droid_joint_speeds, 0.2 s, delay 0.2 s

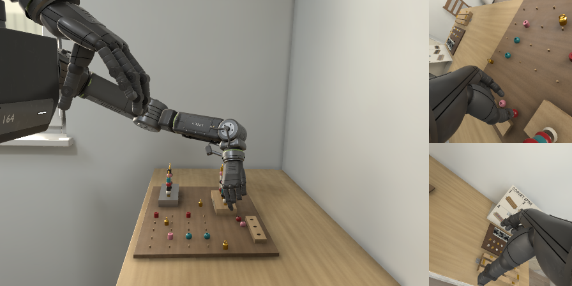R joints 142 81 -117 128 -96 79 -133, 435 -309 377, 0 0 -100, 100 0 0, 81, tips 13 -10 103, 18 89 104, 3 90 105, -11 90 102, -24 88 86. L joints 57 33 -60 66 -95 71 105, 589 179 69, 16 15 -98, 6 99 16, 14, tips 13 -20 105, 13 -58 106, 5 -37 63, -8 -34 55, -18 -33 50. Torso joints 813. Base. Camera 608 -710 416, -8 98 -20, 100 9 3

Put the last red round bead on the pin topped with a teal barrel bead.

[0.00, 0.00, 0.00, -0.01, 0.00, -0.01, -0.01, 0.00, 0.000, 0.000, 0.000, 0.000, 0.000, 0.000, 0.000, 0.000, 0.000, 0.000, 0.000, 0.000, 0.000, 0.000, 0.000, 0.01, -0.02, 0.00, -0.05, 0.01, 0.00, -0.03, 0.82, 0.000, 0.000, 0.000, 0.000, 0.000, 0.000, 0.000, 0.000, 0.000, 0.000, 0.000, 0.000, 0.000, 0.000, 0.000, 0.000, 0.000, 0.000, 0.00]
